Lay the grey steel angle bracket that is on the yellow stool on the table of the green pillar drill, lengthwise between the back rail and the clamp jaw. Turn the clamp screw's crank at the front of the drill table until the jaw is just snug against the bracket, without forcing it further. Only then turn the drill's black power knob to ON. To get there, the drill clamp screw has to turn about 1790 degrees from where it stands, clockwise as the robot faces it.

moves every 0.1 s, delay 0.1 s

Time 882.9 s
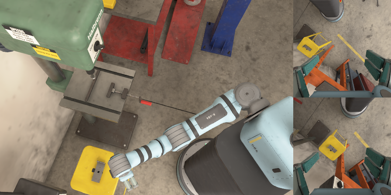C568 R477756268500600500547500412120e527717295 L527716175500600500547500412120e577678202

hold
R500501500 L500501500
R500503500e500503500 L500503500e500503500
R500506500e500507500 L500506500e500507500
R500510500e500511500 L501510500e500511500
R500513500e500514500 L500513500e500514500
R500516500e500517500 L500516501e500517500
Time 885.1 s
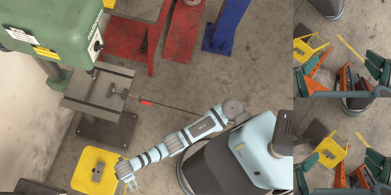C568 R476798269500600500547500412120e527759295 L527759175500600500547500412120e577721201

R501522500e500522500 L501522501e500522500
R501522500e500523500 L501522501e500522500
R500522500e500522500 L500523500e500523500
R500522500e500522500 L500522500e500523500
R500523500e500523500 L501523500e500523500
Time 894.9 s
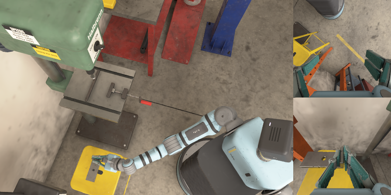C568 R429827289417552521525500597010e532792302 L527772175500600500547500412120e578734202

R501476500e500478500 L501477500e500478500
R501476500e500479500 L501477499e500478500
R501476500e500478500 L500477499e500478500
R501477500e500479500 L500478500e500479500
R501475500e500478500 L501476500e500477500
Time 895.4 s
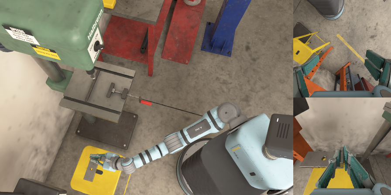C568 R429815289417552521525500597010e532780302 L527760175500600500547500412120e578721202

R501475500e500478500 L501477500e500477500
R501475500e500478500 L501476500e500477500
R501476500e500478500 L501477500e500478500
R501476500e500478500 L501476500e500477500
R501475499e500477500 L500476500e500477500
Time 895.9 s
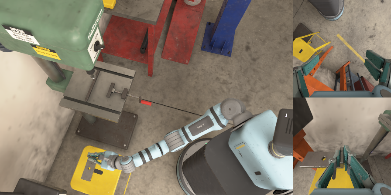C568 R429802289417552521525500597010e532768302 L527746175500600500547500412120e578709202

R501475499e500477500 L500476500e500477500
R501475500e500477500 L501477500e500477500
R501477500e500477500 L501479500e500479500
R501481500e499477500 L501482500e499483499
R501485500e500481499 L501486500e499488499
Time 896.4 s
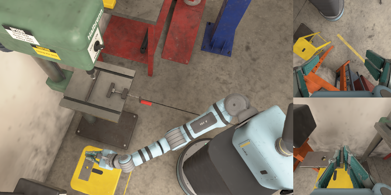C568 R429791289417551521525500597010e531755302 L526736175500600500547500412120e577697202

R501489500e499489500 L501491500e500492500
R501492499 L501494500
hold
hold
R500498500
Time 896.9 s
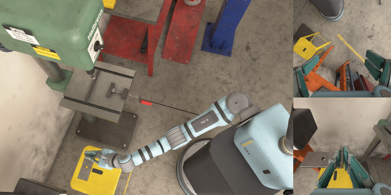C568 R429789289417552521525500597010e532752302 L526734175500600500547500412120e577695202

hold
hold
R500496506499501501500
R500495514498502501500
R500495525498504501500
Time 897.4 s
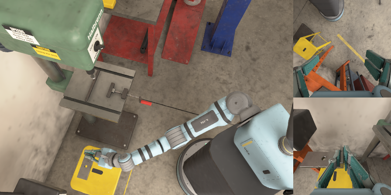C568 R429788292417552522526501597010e532754304 L526734175500600500547500412120e577695202

R500493535497505502500
R501491545497506502500
R503489552497506503500
R506488554497506503500
R508487554497505503500
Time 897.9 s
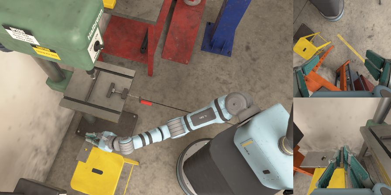C568 R430784315418551526534507594010e534763320 L526734175500600500547500412120e577695202

R509486554498504502500
R511487553499504502500
R513487552
R515488551500503501500
R516488551501503499500
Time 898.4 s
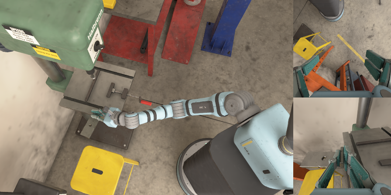C568 R436778343418549528537510592010e539766346 L526734175500600500547500412120e577695202

R517489551501503498500
R518490550502502497500
R519492551503502496500
R516494550503502496500
R513496550503501496500
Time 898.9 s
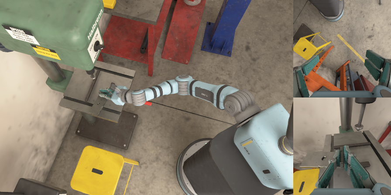C568 R445775370421553532539504592010e546755373 L526734175500600500547500412120e577695202

R507501548503499496500
R502505544502497498500
R498506536501496501500
R496507529501495502500
R497505518500495503500
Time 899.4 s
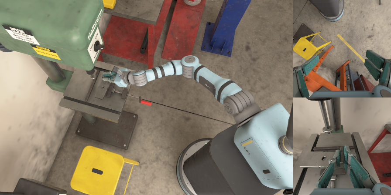C568 R445778391420554528532500595010e551742385 L526734175500600500547500412120e577695202

R499503510500497503500
R500500505500499502500
hold
hold
hold
hold
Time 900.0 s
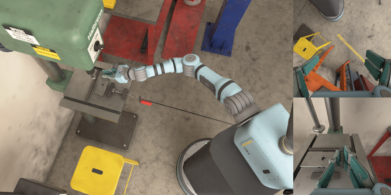C568 R445780394418552525530500596010e551741386 L526734175500600500547500412120e577695202

hold
hold
R502497499
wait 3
R499500500
R496503501
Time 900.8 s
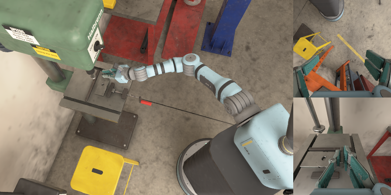C568 R445780394418552525530500596010e551742386 L526734175500600500547500412120e577695202

R492507503
R490511503
R489514503500499501500
R490514503
R494511502
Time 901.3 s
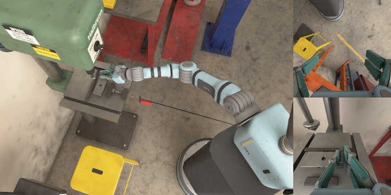C568 R439787397418552525529500596010e546750377 L526734175500600500547500412120e577695202

R497507500
R499504499
R501502499
hold
hold
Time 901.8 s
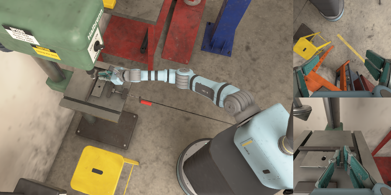C568 R438790397418552525529500596010e544752374 L526734175500600500547500412120e577694202

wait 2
R501498499
R501499499
hold
R501499500
R501499500
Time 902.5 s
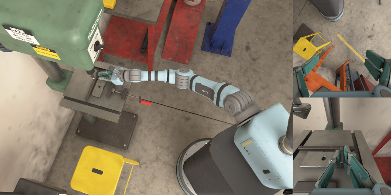C568 R438791397418551525529500596010e544752374 L526734175500600500547500412120e577694202

hold
R501500499
hold
R501498500
hold
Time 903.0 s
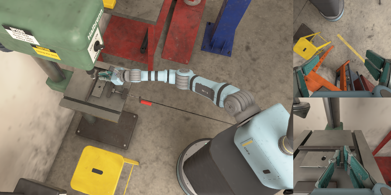C568 R438791397418552525529500596010e544752373 L526734175500600500547500412120e577694202

hold
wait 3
R501499499500500500528
hold
hold
hold
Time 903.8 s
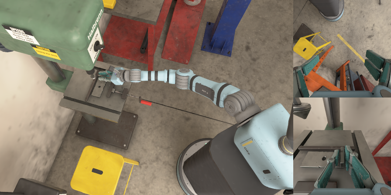C568 R438791397418551525529500596038e544752374 L527734175500600500547500412120e577694202

hold
hold
R501499501
R503495501
R507490501500501500500
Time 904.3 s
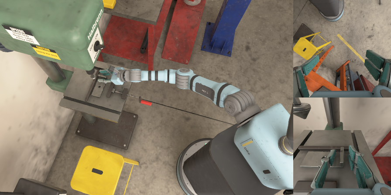C568 R438790397418551525529500596038e545751375 L527734175500600500547500412120e577694202

R512485500501501500500
R517482498502501500500
R524486491505502499500
R529491485508504499500
R533494483512506502500
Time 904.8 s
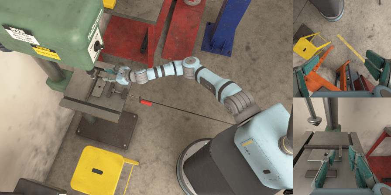C568 R449783393419549533533493594038e554743387 L527733175500600500547500412120e577694202

R537495485514507507500
R542495486513507513500
R548496487511506518500
R553500490507503520500
R556505494504500520500
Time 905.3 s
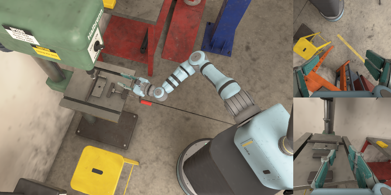C568 R474781385415520548546484588038e565744392 L527734175500600500547500412120e577694202

R555511497502499516500
R556517499501498514500
R555523498500496511500
R552527495499495508500
R546531491498494505500
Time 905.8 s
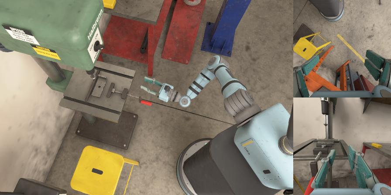C568 R506793383409499542542495591038e593756390 L527734175500600500547500412120e577694202

R539533485498493503500
R530533480498492501500
R521530477497492499500
R512524480497493498500
R505515486498495498500
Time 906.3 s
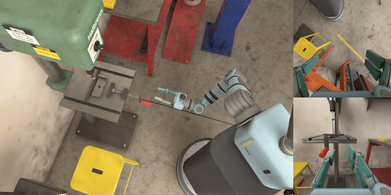C568 R518807372405499531531500595038e611767377 L527734175500600500547500412120e577694202

R502508492
hold
hold
hold
hold
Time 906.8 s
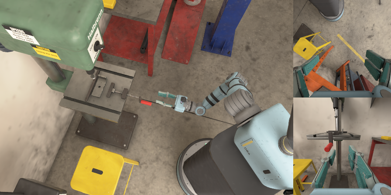C568 R518809371404500529529500596038e612767376 L527734175500600500547500412120e577694202

hold
hold
R499500501
R499501501
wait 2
R499500500
R495500501
